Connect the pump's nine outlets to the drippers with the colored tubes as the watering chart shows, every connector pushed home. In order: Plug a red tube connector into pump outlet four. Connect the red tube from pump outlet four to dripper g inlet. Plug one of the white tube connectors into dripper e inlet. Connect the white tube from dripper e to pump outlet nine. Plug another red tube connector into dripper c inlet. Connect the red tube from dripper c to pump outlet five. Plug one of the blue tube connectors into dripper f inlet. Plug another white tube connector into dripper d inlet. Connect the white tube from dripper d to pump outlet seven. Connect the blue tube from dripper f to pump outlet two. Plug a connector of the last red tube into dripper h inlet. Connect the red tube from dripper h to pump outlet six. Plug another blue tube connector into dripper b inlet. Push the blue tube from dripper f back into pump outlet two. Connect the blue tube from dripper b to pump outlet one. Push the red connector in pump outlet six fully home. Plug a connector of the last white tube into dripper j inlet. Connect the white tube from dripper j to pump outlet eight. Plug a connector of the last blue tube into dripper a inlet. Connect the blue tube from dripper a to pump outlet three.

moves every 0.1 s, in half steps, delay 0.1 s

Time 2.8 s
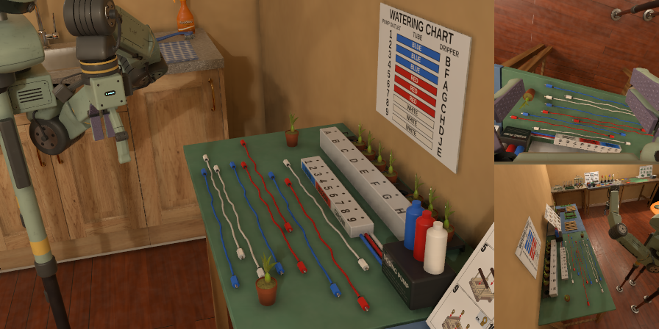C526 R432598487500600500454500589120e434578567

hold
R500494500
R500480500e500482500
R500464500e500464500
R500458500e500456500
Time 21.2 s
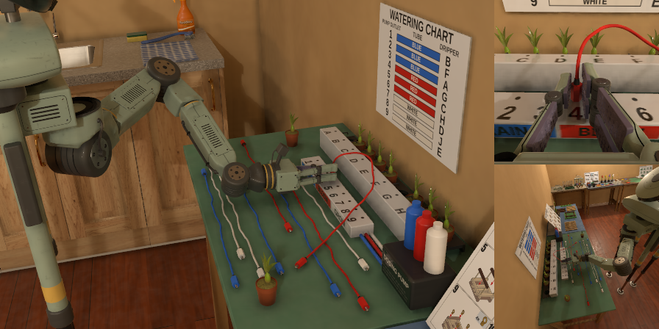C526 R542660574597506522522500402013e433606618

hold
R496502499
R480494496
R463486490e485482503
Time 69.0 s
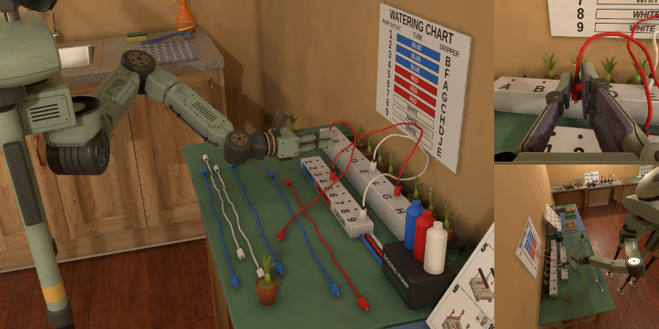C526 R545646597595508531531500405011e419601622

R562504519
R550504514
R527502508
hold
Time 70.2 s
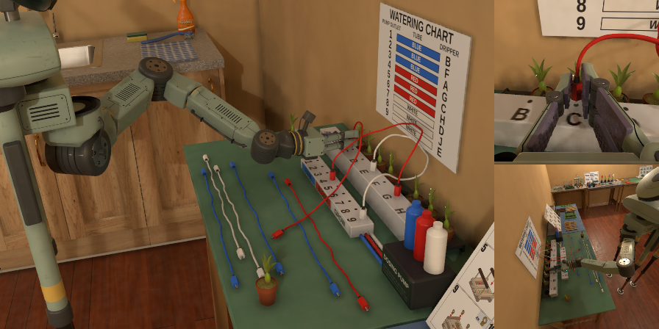C526 R560649602595508531531500405011e429606620

R500522502
R500530502
R500538500
R498538500
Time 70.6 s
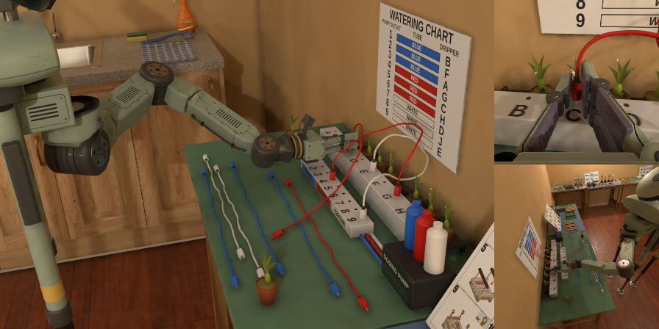C526 R560651602595505531531500405011e429610620

hold
hold
R498508500
R500496500
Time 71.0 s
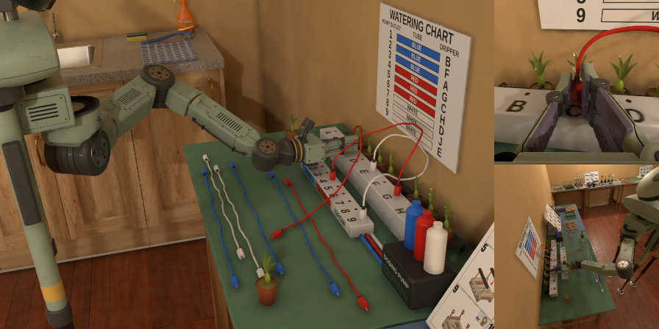C526 R560653602595505531531500405011e430611620

R500494500
hold
hold
hold
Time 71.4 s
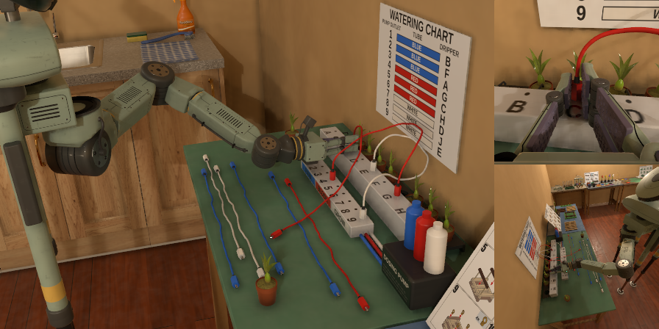C526 R560653602595508531531499405011e429609620

hold
hold
hold
hold
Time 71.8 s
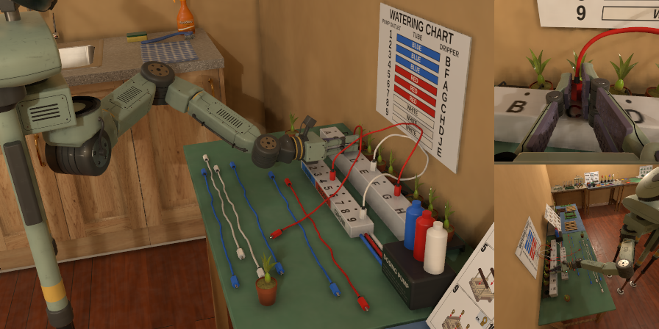C526 R560653602595508531531499405011e429609620

hold
hold
hold
R498494500502500500514
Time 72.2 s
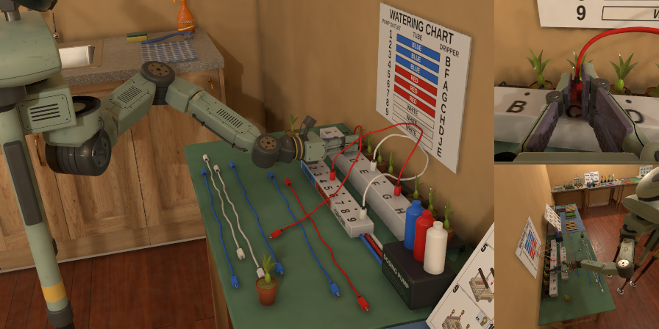C526 R560653602595508531531499405011e429609620

R498498500502500500512
R498500500500500498500
hold
R496506499
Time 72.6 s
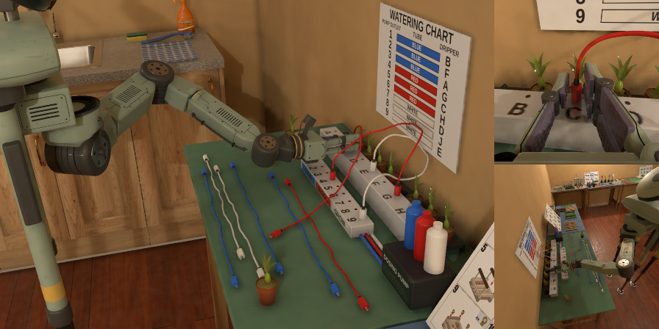C526 R560652602595508531531500405023e429608620

R479494494e489486502
R460486488
R441488480
R423492476
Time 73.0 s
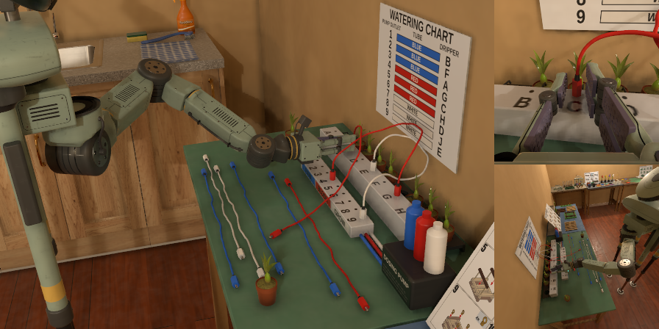C526 R556651601595508531531500405023e427606621

R408494471
R404494468500498500500e445480511
R410492470495494505500
R426492473490490510500
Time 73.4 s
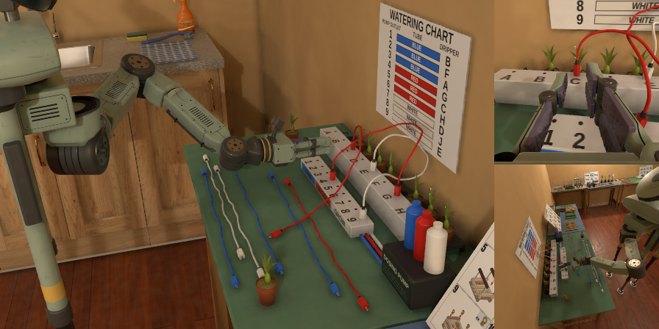C526 R537650595595508531531500405023e415603624

R451494472485486515500
R474498466480482520500
R489504453476482526500
R495510442474484527500
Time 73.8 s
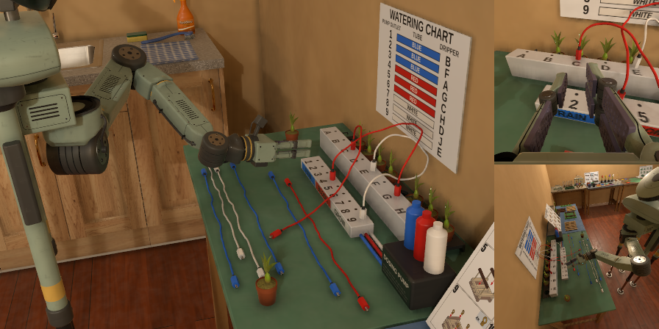C526 R525648588590521538541493409023e413596622

R495510434476486528500e556504487
R490508427476490530500e554514486
R484504427477492532500e548500485
R479498424477494532500e549488477
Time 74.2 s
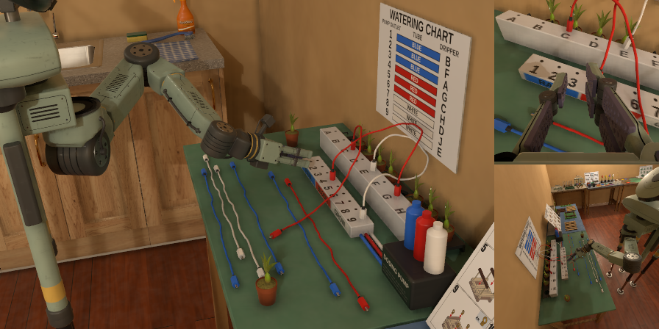C526 R524650575579546541551487415023e424595619

R474498425477494532500
R472496427477496532500
R470494427479496532500
R468494428479496532500
